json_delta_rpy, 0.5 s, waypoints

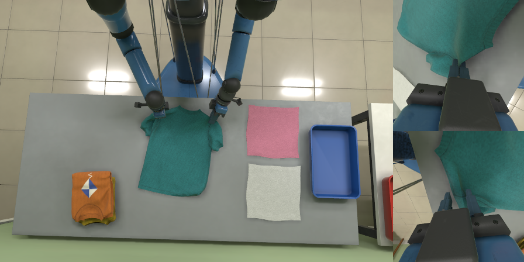R 270 -117 33, 0 0 -100, 98 20 0, 36. L 301 129 36, 54 -32 -78, -84 -9 -54, 6. Base. Camera 600 58 1452, -17 0 -99, -3 100 1

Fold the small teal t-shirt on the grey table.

{"right": {"position": {"x": -0.3, "y": 0.7, "z": -14.4}, "rotation": {"roll": 0.1, "pitch": 0.0, "yaw": -0.1}}, "left": {"position": {"x": 0.1, "y": 0.0, "z": -0.1}, "grip": 0.04}, "base": {"forward": 0.0, "left": -0.1, "turn_left": 0.0}}
